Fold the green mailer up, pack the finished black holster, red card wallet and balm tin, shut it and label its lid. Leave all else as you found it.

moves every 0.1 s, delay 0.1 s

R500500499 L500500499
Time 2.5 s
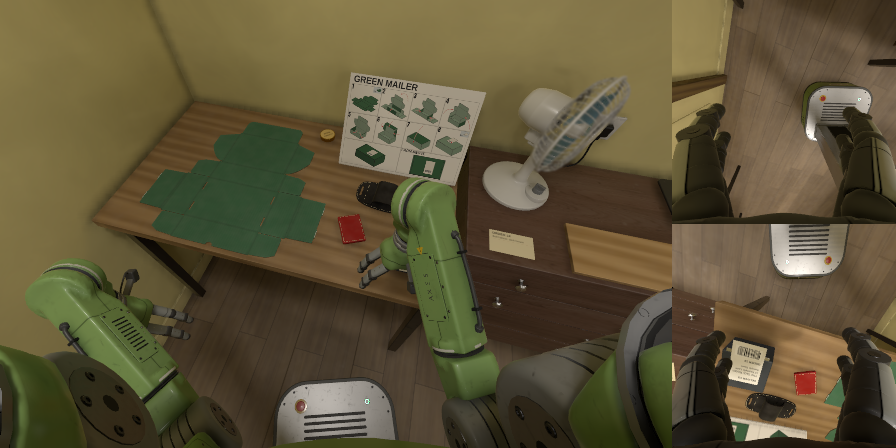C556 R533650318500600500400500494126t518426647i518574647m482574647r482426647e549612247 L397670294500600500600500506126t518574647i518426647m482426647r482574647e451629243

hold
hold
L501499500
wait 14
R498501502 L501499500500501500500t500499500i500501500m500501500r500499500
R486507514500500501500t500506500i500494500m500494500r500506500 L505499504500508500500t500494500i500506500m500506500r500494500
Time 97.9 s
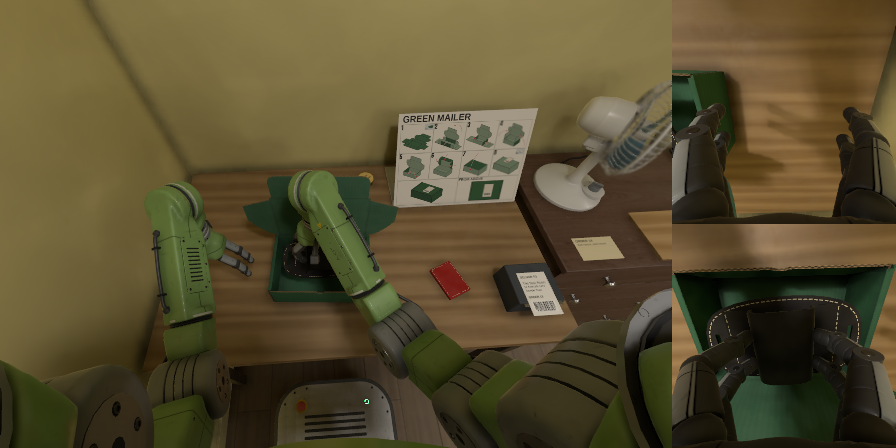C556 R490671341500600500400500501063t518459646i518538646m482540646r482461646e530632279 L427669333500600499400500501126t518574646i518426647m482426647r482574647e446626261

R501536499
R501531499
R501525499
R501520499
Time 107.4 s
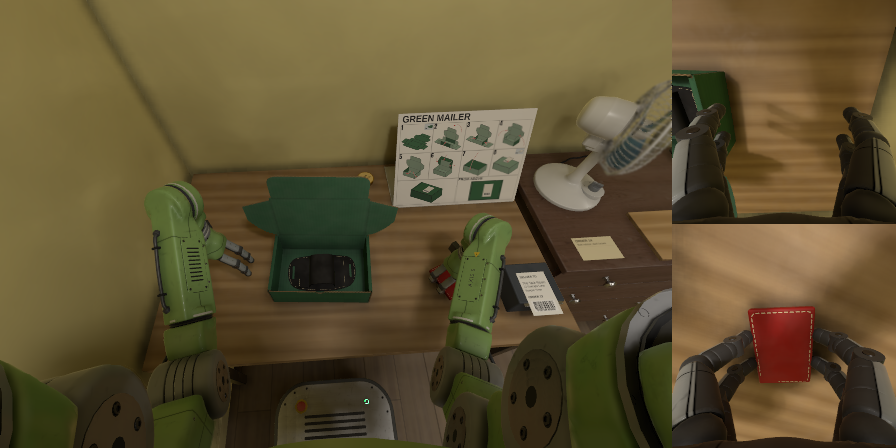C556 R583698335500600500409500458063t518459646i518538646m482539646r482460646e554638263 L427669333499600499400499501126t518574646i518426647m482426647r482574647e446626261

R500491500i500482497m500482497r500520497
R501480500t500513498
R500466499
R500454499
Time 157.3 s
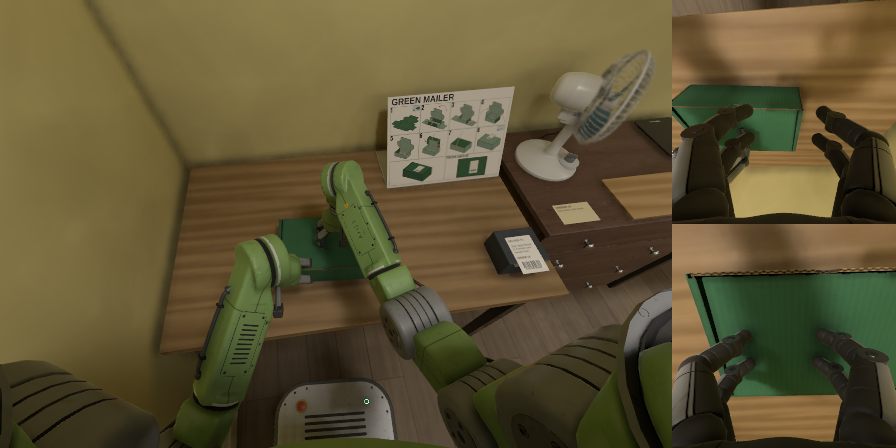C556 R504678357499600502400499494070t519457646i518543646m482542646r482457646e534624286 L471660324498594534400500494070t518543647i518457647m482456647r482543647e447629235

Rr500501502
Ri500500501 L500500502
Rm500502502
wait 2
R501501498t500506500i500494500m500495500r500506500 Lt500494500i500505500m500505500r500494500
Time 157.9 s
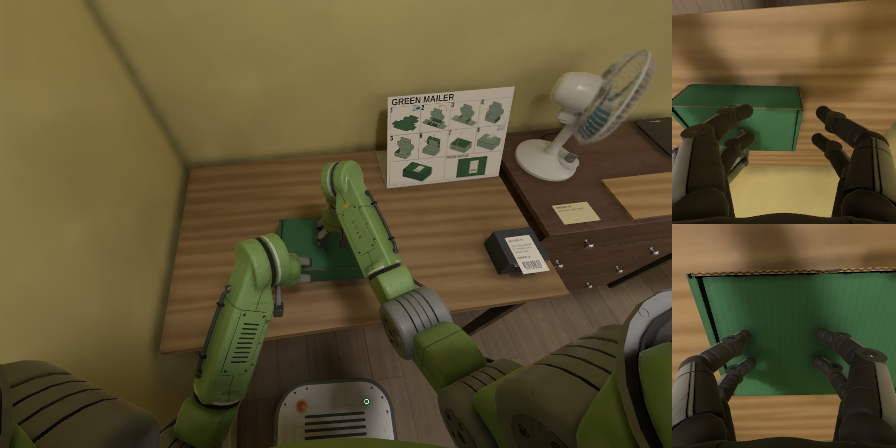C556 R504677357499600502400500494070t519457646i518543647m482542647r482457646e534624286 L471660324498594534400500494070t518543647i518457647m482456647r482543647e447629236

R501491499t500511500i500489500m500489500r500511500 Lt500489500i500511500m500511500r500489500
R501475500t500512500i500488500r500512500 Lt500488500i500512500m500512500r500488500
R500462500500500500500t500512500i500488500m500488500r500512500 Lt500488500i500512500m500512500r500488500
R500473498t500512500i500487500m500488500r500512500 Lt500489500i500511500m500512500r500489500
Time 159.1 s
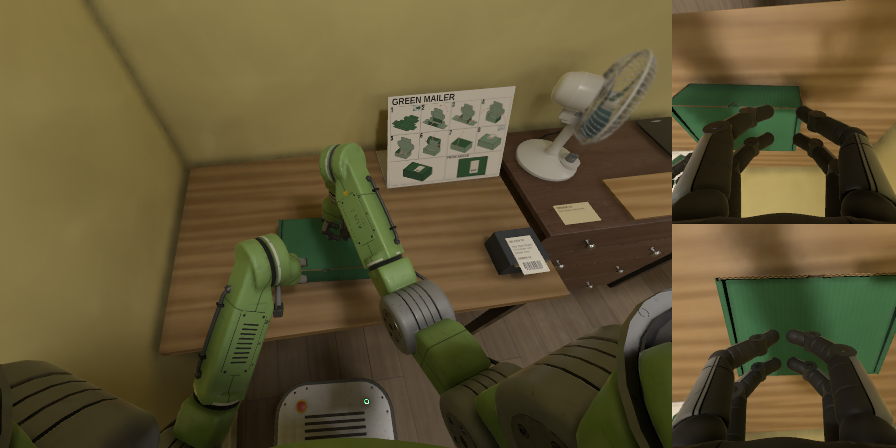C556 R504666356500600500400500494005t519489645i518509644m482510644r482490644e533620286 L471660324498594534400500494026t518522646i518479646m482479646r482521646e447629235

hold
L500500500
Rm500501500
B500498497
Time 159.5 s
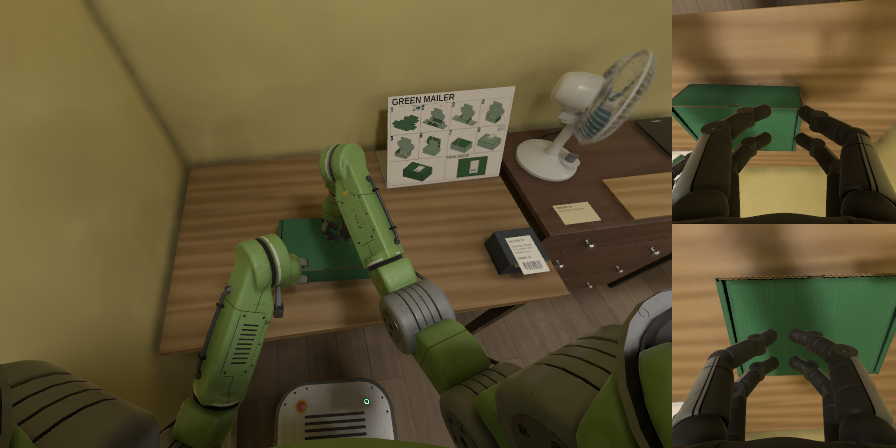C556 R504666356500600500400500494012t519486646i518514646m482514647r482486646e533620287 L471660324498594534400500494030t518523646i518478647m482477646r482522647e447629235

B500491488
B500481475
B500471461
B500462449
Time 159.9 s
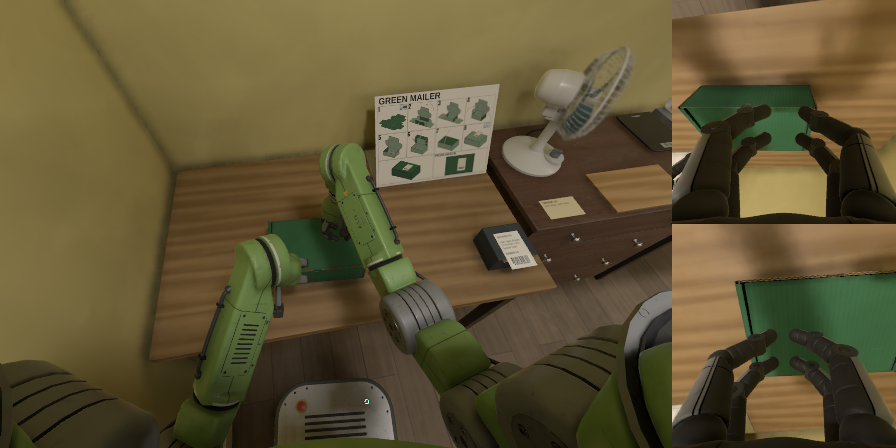C556 R506666356501600500400501494012t519486646i518514646m482514647r482486646e534620287 L472660324499594534400501494030t518523646i518478647m482477646r482522647e448629234

B499454440
B499448433
B499444427
B498443424
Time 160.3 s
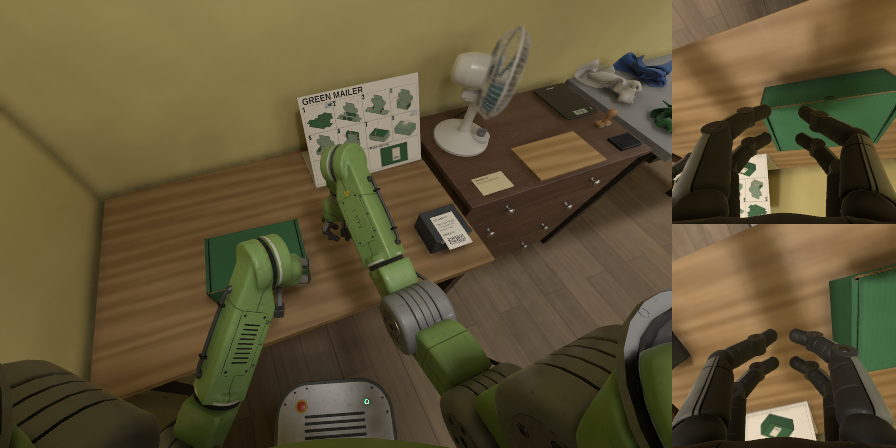C556 R505666356500600500400500494012t519486646i518514646m482514647r482486646e529620286 L471660323498594534400500494030t518523646i518478647m482477646r482522647e444629232

B498443423
B498445426
B498447430
B499453438
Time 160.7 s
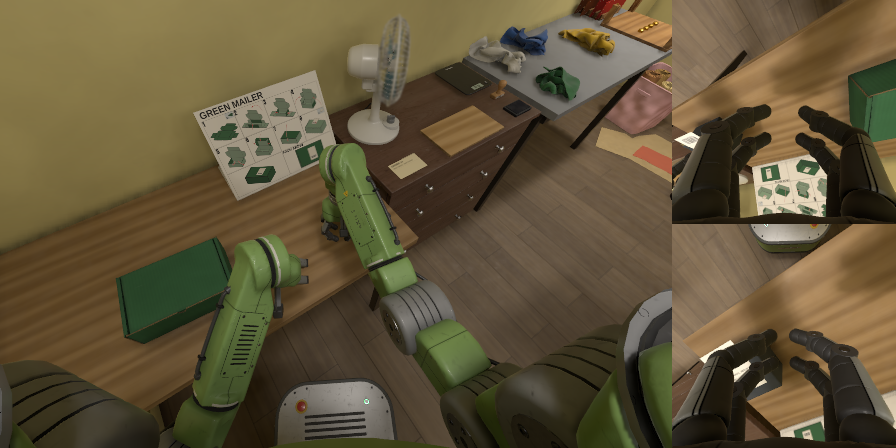C556 R504666356500600500400500494012t519486646i518514646m482514647r482486646e529620286 L471660323498594534400500494030t518523646i518478647m482477647r482522647e443629232

B500461447
B500469458
B500478471
B500488484
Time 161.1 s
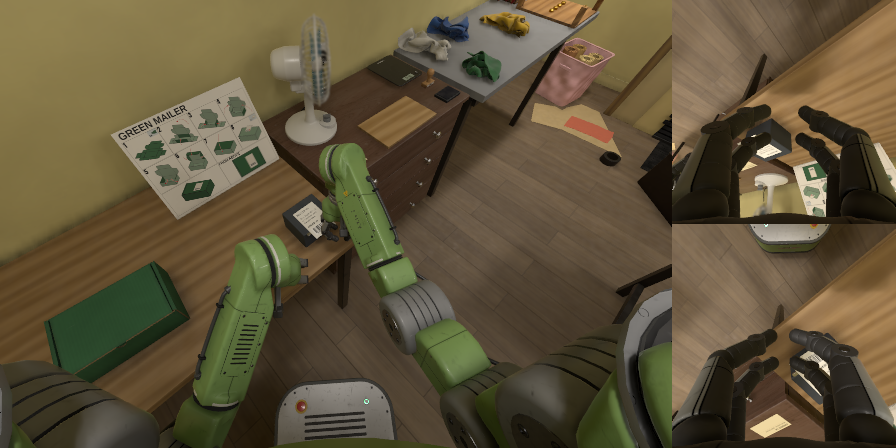C556 R503666356499600500400499494012t519485646i518514646m482514647r482486646e529620286 L470660323497594534400499494030t518523646i518478647m482477647r482522647e443629233

hold
hold
hold
hold
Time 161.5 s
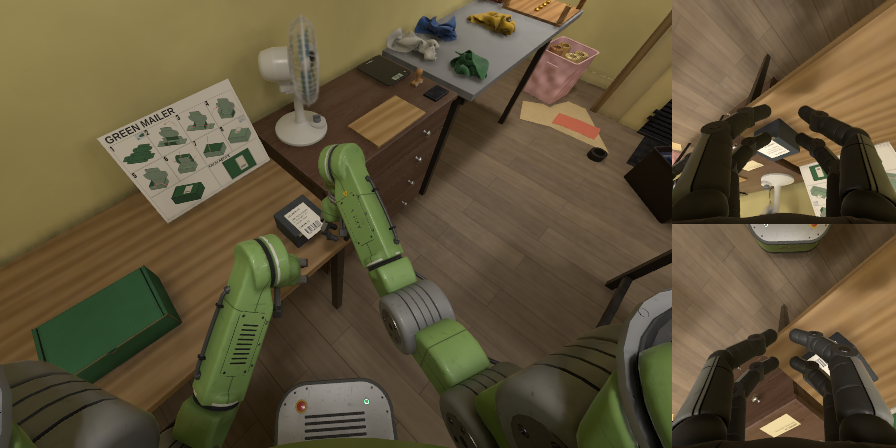C556 R504666356500600500400500494012t519485646i518514646m482514647r482486646e533620287 L471660324498594534400500494030t518523646i518478647m482477647r482522647e447629235

hold
hold
R522500494500501500500 L507503505503504506500
R541501490500503500500 L511507511505507513500
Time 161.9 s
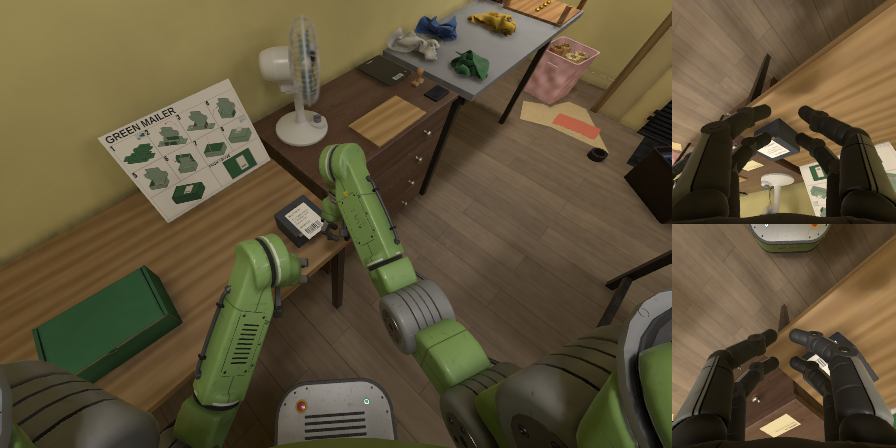C556 R505666356500600500400500494012t519486646i518514646m482514647r482486646e533620286 L471660324497594535400499495030t518523646i518478647m482477647r482522647e447629235

R550502488500504500500 L515509513506509515500
R550502489500503500500 L515508514506509515500
R550502488500503500500 L514509514506509516500
R550502489500504499500 L514509514506508516500
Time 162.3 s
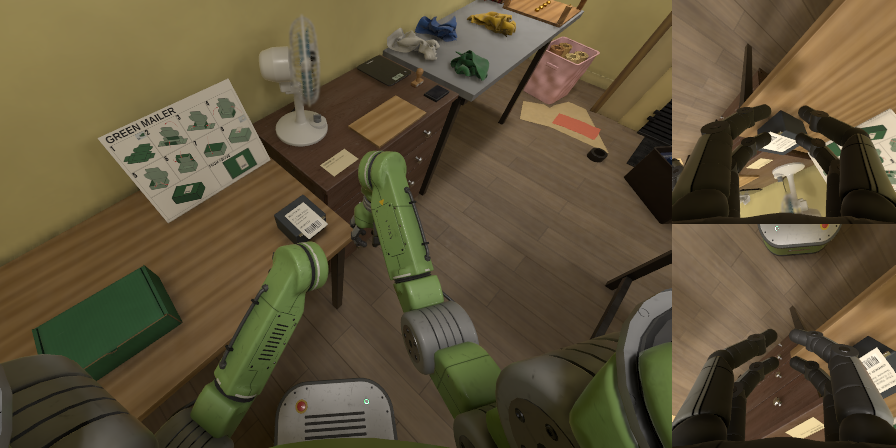C556 R525667351499600501400499499012t519485646i518514646m482514647r482486646e541623279 L476664330482588543403477507030t518523646i518478647m482477647r482522647e448630240

R549502489499504499500 L514509514505508516500
R549502489499503499500 L514509514504508516500
R549502488500503499500 L514509514504508516500
R549502488500504499500 L514509514504508517500
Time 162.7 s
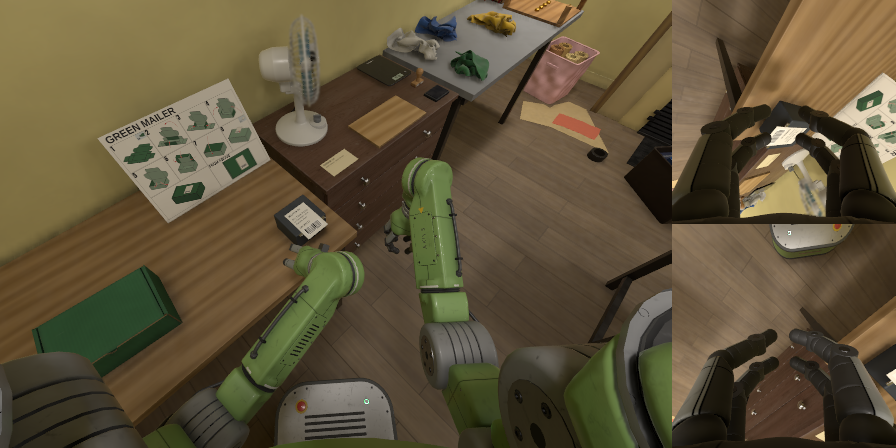C556 R547668347499600500400499504012t519485646i518514646m482514647r482486646e548624273 L482668337467579552413453515030t518523646i518478647m482477647r482522647e452632246

R549501488500504499500 L513509514503507517500
R549501489500503499500 L513509514503507517500
R548502489500503499500 L513509514503506517500
R545502489499503499500 L513510513502506517500
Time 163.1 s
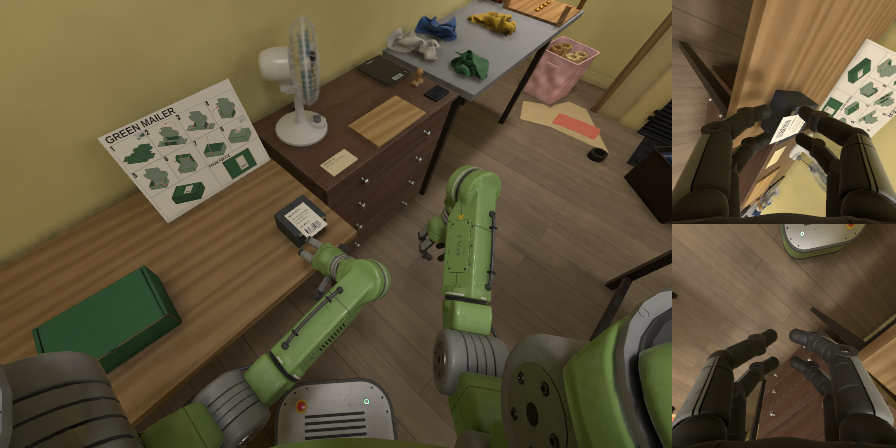C556 R568669342499600501400499509012t519485646i518514646m482514647r482486646e552624269 L487672344454566560430432521030t518523646i518478647m482477647r482522647e459632253

R528501492 L513509514501506517500
R509499497500501499500 L513509514501505517500
L512509514501505517500
L512510514501505518500
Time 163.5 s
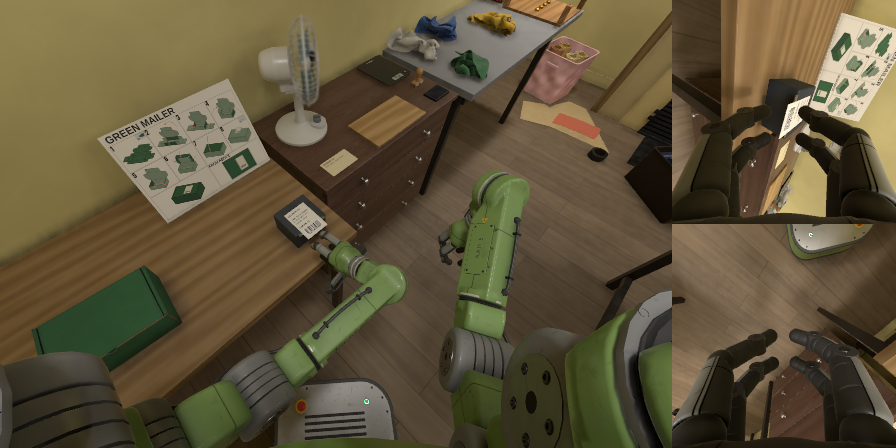C556 R577669340500600500401500512012t519485646i518514646m482514647r482486646e554624268 L493676350443551565452416524030t518523646i518478647m482477647r482522647e468632260

R499499499500500500500 L513510514501504518500
L512508513501503516500
L507505508500502510500
hold
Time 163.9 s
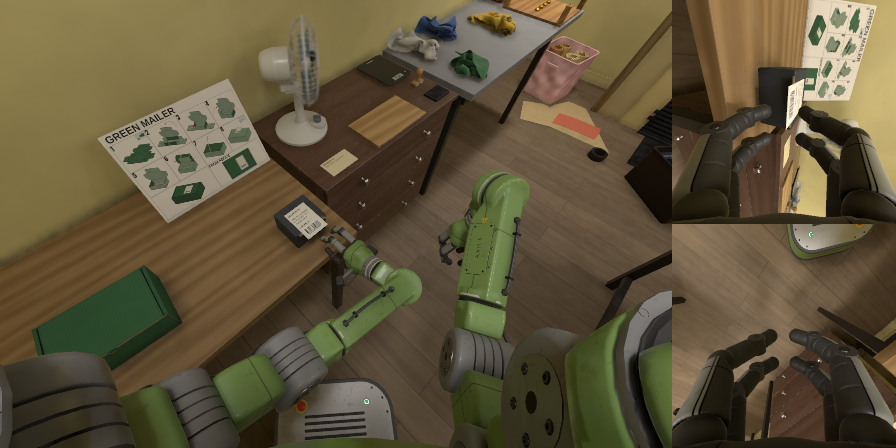C556 R578669340500600500401500512012t519485646i518514646m482514647r482486646e554624268 L498679356435534568476406524030t518523646i518478647m482477647r482522647e481629268

hold
hold
hold
hold
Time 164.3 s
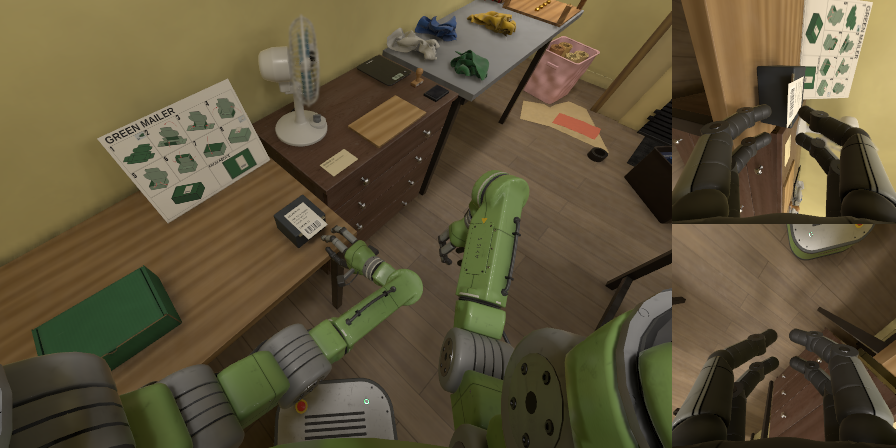C556 R577669340500600500401500512012t519485646i518514646m482514647r482486646e554624268 L498680357435534568477406525030t518523646i518478647m482477647r482522647e483628270

R498500500 L499499499
L498499499
hold
hold
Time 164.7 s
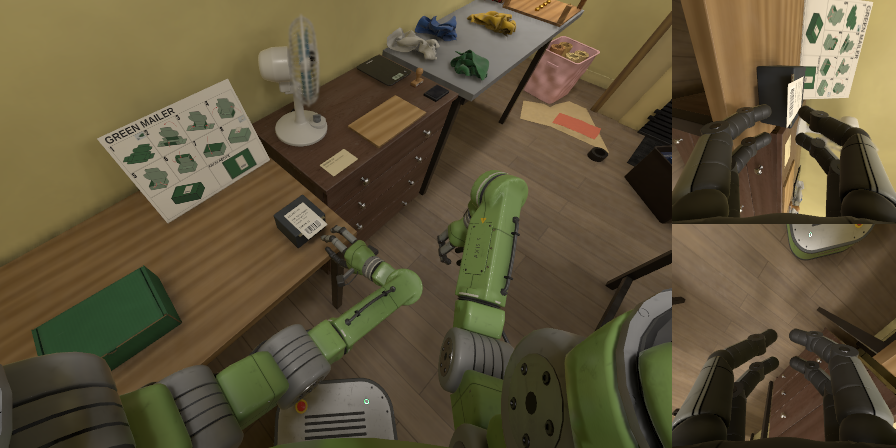C556 R577670340500600500401500512012t519485646i518514646m482514647r482486646e554624268 L498680357435534568477406525030t518523646i518478647m482477647r482522647e482628269

hold
L490503507t500496500i500506500m500505500r500494500
L482506514
R499499499 L480505517t500496500i500506500m500505500
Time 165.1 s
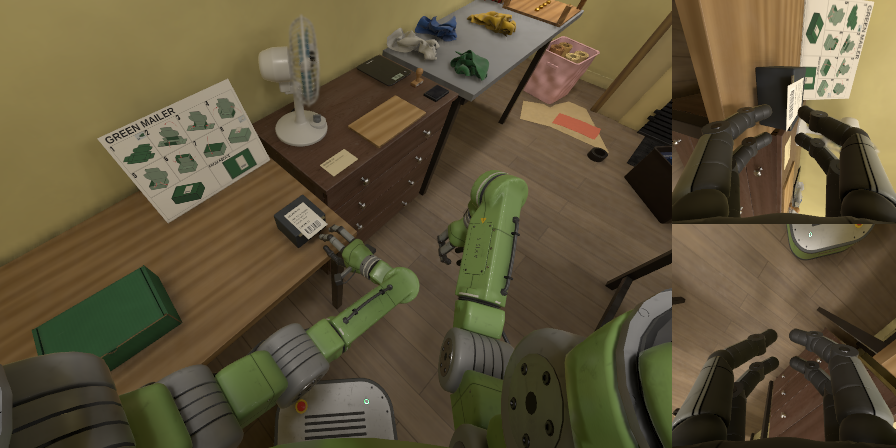C556 R577669340500600500401500512012t519485646i518514646m482514647r482486646e554624268 L495681359435534568477406525025t518521646i518480647m482479647r482520647e482629270

L483502516t500496500i500506500m500505500r500494500
L485501514t500496500i500506500m500505500r500494500
L486500512t500496500i500506500m500505500r500494500
L491499507t500496500i500506499m500505500r500494499
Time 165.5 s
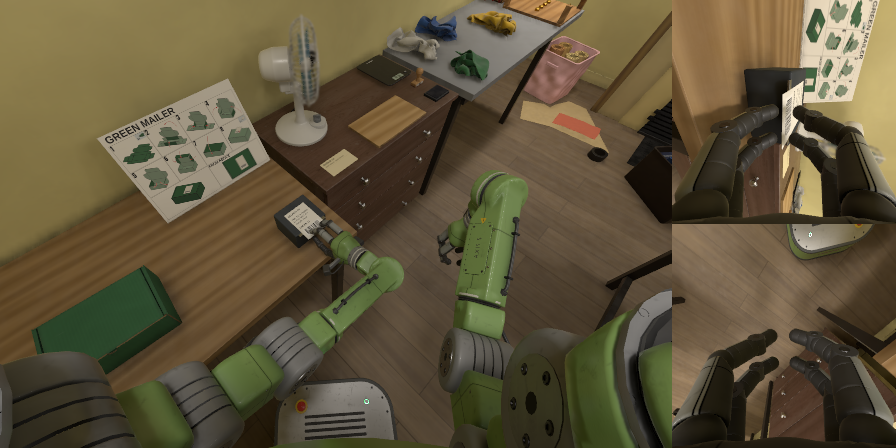C556 R577669340500600500401500512012t519485646i518514646m482514647r482486646e554624268 L488682366435534568477406525013t518516646i518487647m482485647r482513647e479629272

Lt500496500i500506499m500505500r500494499
Lt500496500i500506500m500505500r500495500
Lt500496500m500505500r500495500
Lt500496500i500503500m500505500
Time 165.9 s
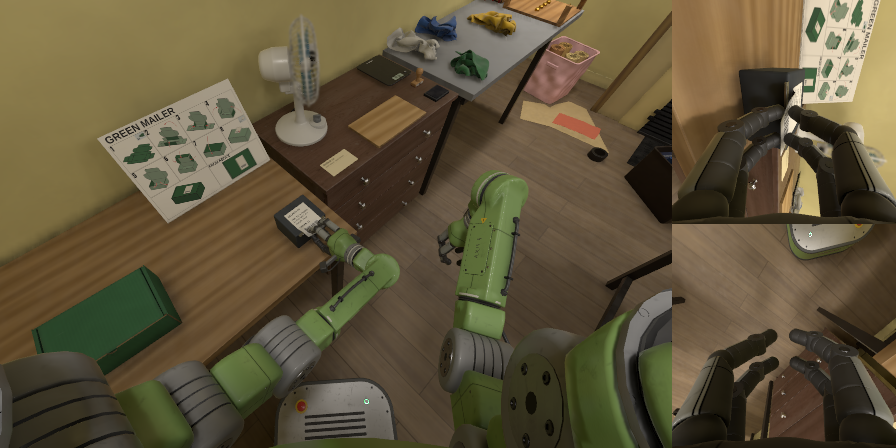C556 R577669340500600500401500512012t519485646i518514646m482514647r482486646e554624268 L487682367435534568477406525002t518511646i518493647m482491647r482507647e478629273

Lt500495500i500501500m500505500r500499500
L499499499t500498500m500500499
Lt500492495i500516492m500515492r500484492
Lt500483490i500530482m500527483r500470482
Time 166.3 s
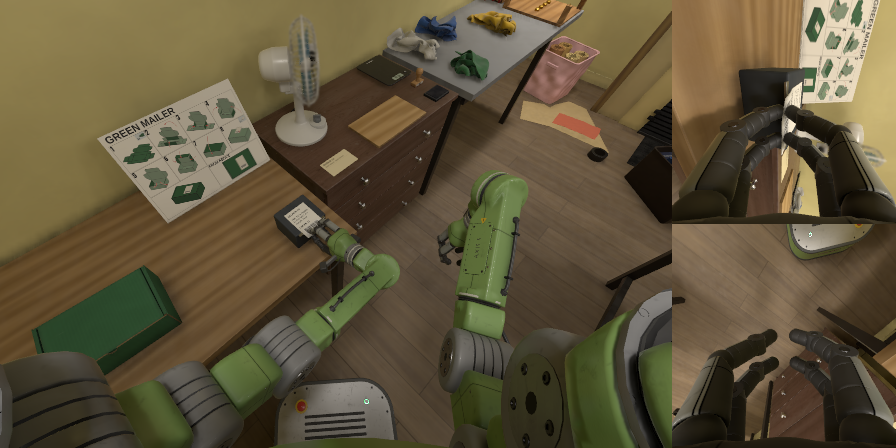C556 R577669340500600500401500512012t519485646i518514646m482514647r482486646e554624268 L487682367435534568477406525000t518508647i518493647m482492647r482507647e478629273

Lt500476485i500538473m500536475r500462473
L500498498i500536474m500534476
L502493496m500533477
L504487494i500535475
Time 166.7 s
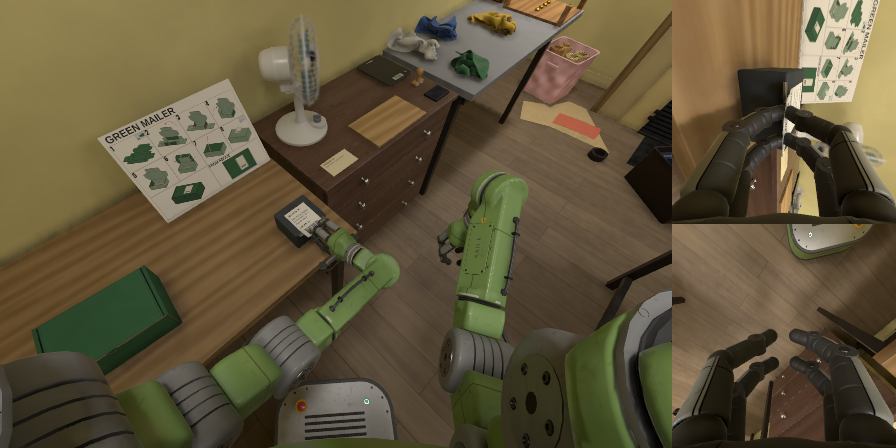C556 R577669340500600500401500512012t519485646i518514646m482514647r482486646e554624268 L487681367435534568477406525000t518507645i518497646m482495645r482505646e478629273

L505484493r500464474
L505483493
L504481493
L504477494
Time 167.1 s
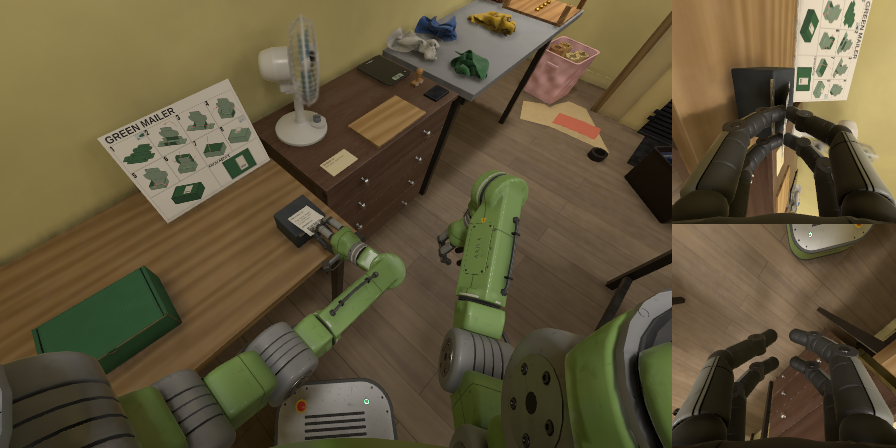C556 R577669340500600500401500512012t519485646i518514646m482514647r482486646e554624268 L489675364436534569477406525000t518507645i518497646m482495645r482505646e477629271

L503473495
L503469495
L503464495
R498499500500499500500 L502464494500500500500
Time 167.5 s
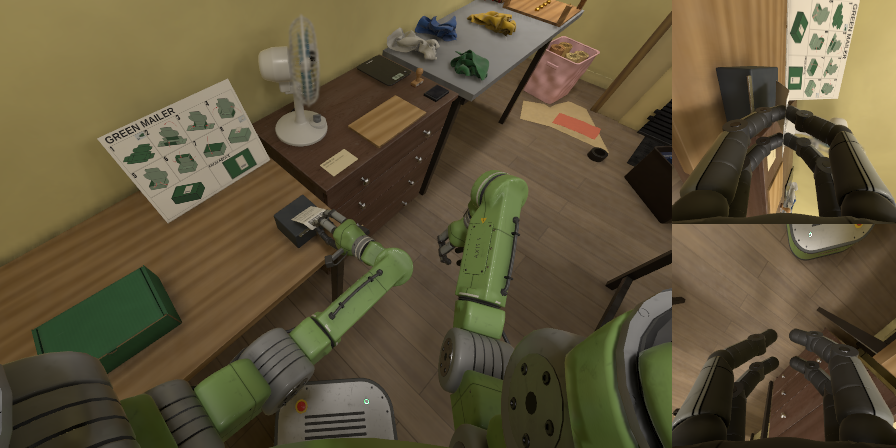C556 R577669340500600500401500512012t519485646i518514646m482514647r482486646e554624268 L491663362436534569477406525000t518507645i518497646m482495645r482505646e476628268

R489498504500492500500 L496476493497505498500
R479498508499485500500 L489489491493511497500
R474498510499482500500 L484496490492514497500
R473498511499481500500 L484497489492515497500
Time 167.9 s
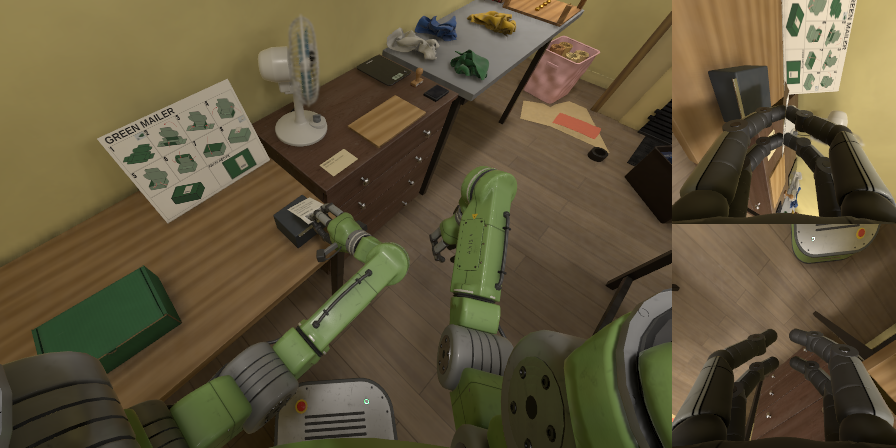C556 R571669342500600499400500498012t519485646i518514646m482514647r482486646e553623269 L489654360445541572477409534000t518507645i518497646m482495645r482505646e469628262

R474498511499481500500 L484498489493517497500
R475498510499481501500 L485499490494517497500
R475498510500481501500 L485499490496517497500
R475498511500481501500 L485499489497518498500
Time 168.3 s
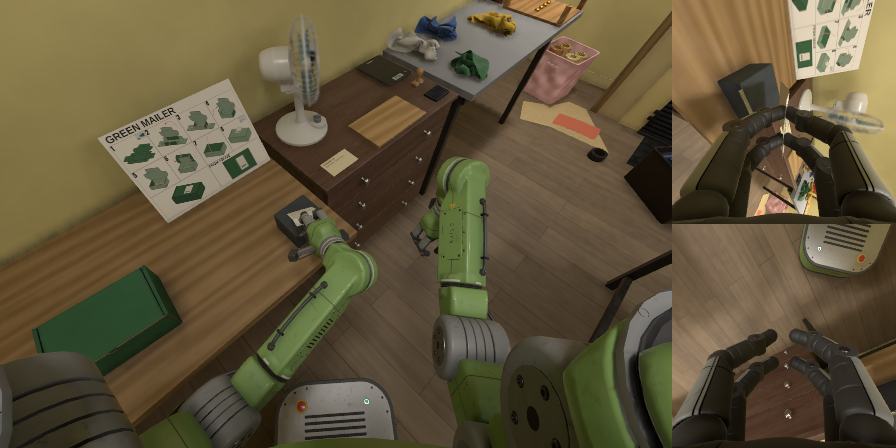C556 R561669347500600497405499470012t519485646i518514646m482514647r482486646e552621274 L484654356466551579483414549000t518507645i518497646m482495645r482505646e456630250

R475498511499482501500 L485499489498518498500
R475498510499482501500 L484499489499518498500
R475498510499481501500 L484500489501519498500
R475498511500481501500 L486499490502517498500
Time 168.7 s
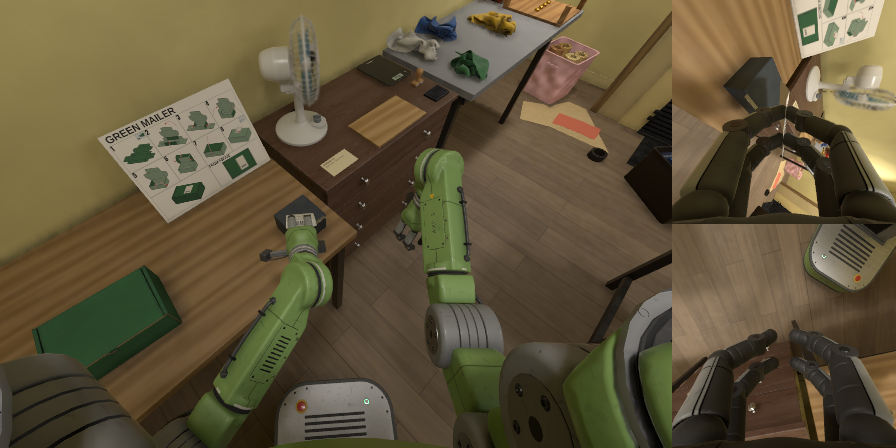C556 R550668352500600495417497445012t519485646i518514646m482514647r482486646e550619279 L478654352489554583495416554000t518507645i518497646m482495645r482505646e445630237

R475498511500482501500 L492498493502510499500
R475498510499482501500 L497499497501504500500
R475499510499481501500 L500501499500501500500
R475499511499481502500 L501500500
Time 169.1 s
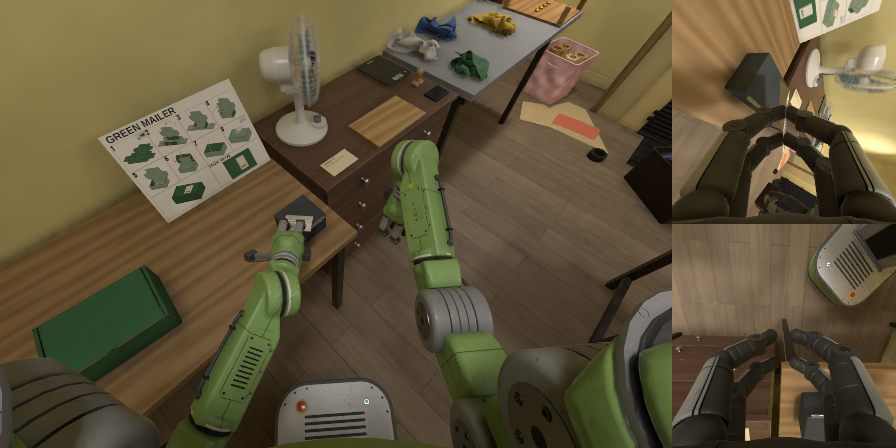C556 R540668357500600494435495424012t519485646i518514646m482514647r482486646e546617285 L475654350501553585501415553000t518507645i518497646m482495645r482505646e442628227

R475498511499482502500
R476498510499482502500 L500499499
R475498510500481502500
R475498510500481502500
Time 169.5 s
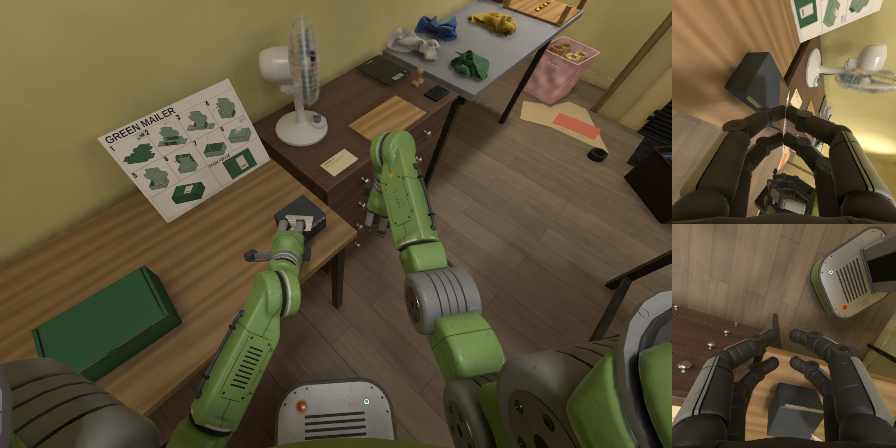C556 R529667362500600491459492409012t519485646i518514646m482514647r482486646e542614291 L475654350501553585501415553000t518507645i518497646m482495645r482505646e442628227

R475498511500481502500
R476498511499482502500
R476498511499482502500
R477498510499483502500
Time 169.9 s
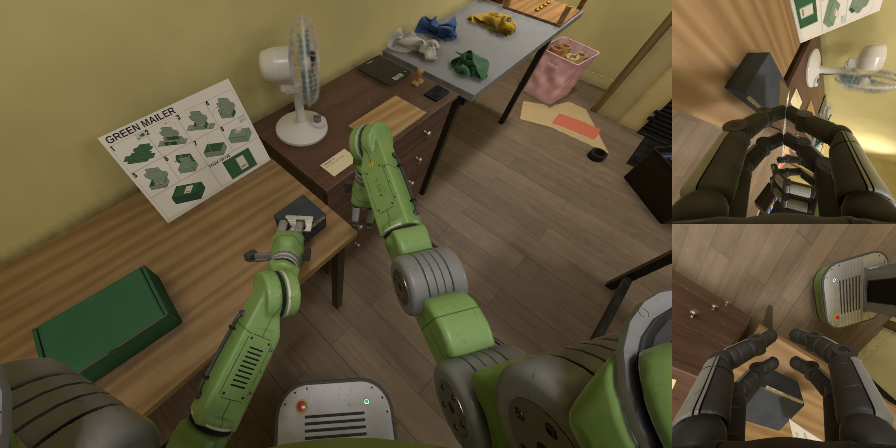C556 R518667367500599490486490402012t519485646i518514646m482514647r482486646e537610298 L475654350501553585501415553000t518507645i518497646m482495645r482505646e442628227

R485498505500489501500
hold
hold
hold
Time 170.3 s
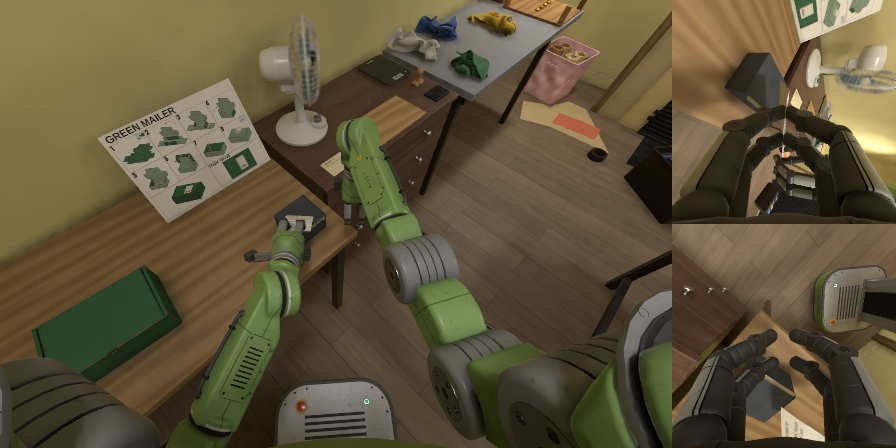C556 R513667369500599489499489401012t519485646i518514646m482514647r482486646e534607301 L475654350501553585501415553000t518507645i518497646m482495645r482505646e443628227

Lt500478487m500533478r500463473
hold
R501500500 L501500500
hold
